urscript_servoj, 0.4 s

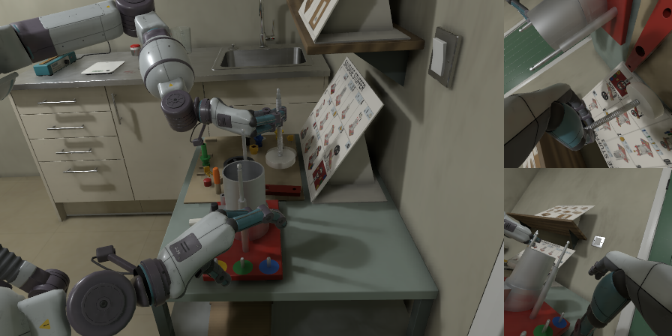R joints 85 67 -68 103 34 2 51, 823 -254 976, 54 51 -67, 63 28 72, 119, tips 21 -14 152, 30 130 154, 6 130 154. L joints 132 41 -123 112 -12 -65 29, 884 167 1049, 85 53 -2, -53 85 0, 9, tips 22 -43 153, 31 -71 155, 6 -73 154. Torso joints 411. Base. Camera 875 -734 1419, -6 86 -51, 100 4 -6
servoj([1.4796, 1.1706, -1.1868, 1.8052, 0.5936, 0.0274, 0.8871]) # right
rq_move(0) # right
set_thumb([0.021, -0.014, 0.152]) # right
set_index([0.030, 0.130, 0.154]) # right
set_middle([0.006, 0.130, 0.154]) # right
servoj([2.2957, 0.7146, -2.1462, 1.9482, -0.2141, -1.1400, 0.5135]) # left
rq_move(236) # left
set_thumb([0.022, -0.043, 0.153]) # left
set_index([0.031, -0.071, 0.155]) # left
set_middle([0.006, -0.073, 0.154]) # left
set_torso([0.411])
set_base([0.000, 0.000, 0.0000])

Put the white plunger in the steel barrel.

servoj([1.4871, 1.1746, -1.1896, 1.8106, 0.5949, 0.0239, 0.8894]) # right
set_middle([0.006, 0.130, 0.155]) # right
servoj([2.3957, 0.6650, -2.0937, 1.9716, -0.1175, -1.0701, 0.4616]) # left
rq_move(255) # left
set_thumb([0.024, -0.061, 0.147]) # left
set_index([0.030, -0.059, 0.150]) # left
set_middle([0.006, -0.068, 0.152]) # left
set_torso([0.407])
